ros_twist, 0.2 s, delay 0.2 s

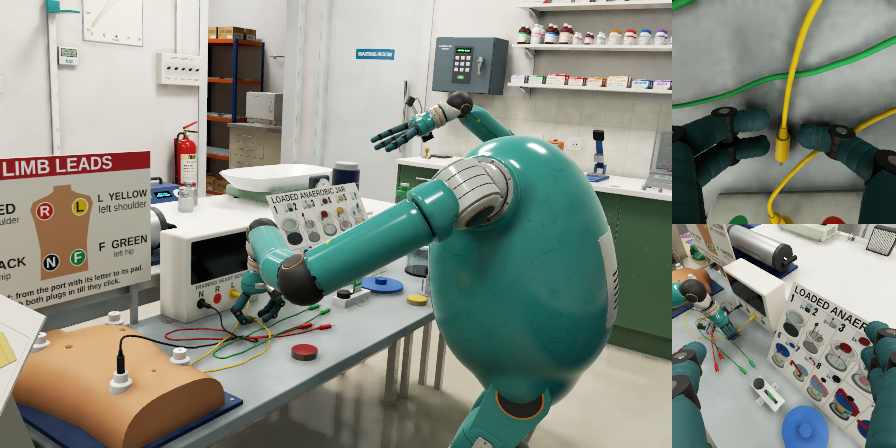R 388 -236 418, 70 51 -50, 59 -81 0, 126, tips 0 -75 146, 12 74 147, -12 74 147. L 528 144 5, 16 -17 -97, 45 89 -8, 19, tips 0 18 129, 12 -18 130, -12 -18 130. Base. Camera -239 1319 558, 43 -88 -21, -89 -45 6

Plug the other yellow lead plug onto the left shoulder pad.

right_twist: {linear: {x: 0.000, y: 0.000, z: 0.000}, angular: {x: 0.00, y: 0.00, z: 0.00}}
right_gripper: {position: 0.126}
right_thumb: {thumb_x: 0.000, thumb_y: 0.000, thumb_z: 0.000}
right_index: {index_x: 0.000, index_y: 0.000, index_z: 0.000}
right_middle: {middle_x: 0.000, middle_y: 0.000, middle_z: 0.000}
left_twist: {linear: {x: 0.008, y: -0.003, z: -0.016}, angular: {x: 0.00, y: 0.00, z: 0.00}}
left_gripper: {position: 0.019}
left_thumb: {thumb_x: 0.000, thumb_y: 0.000, thumb_z: 0.000}
left_index: {index_x: 0.000, index_y: 0.000, index_z: 0.000}
left_middle: {middle_x: 0.000, middle_y: 0.000, middle_z: 0.000}
cmd_vel: {linear: {x: 0.000, y: 0.000}, angular: {z: 0.00}}
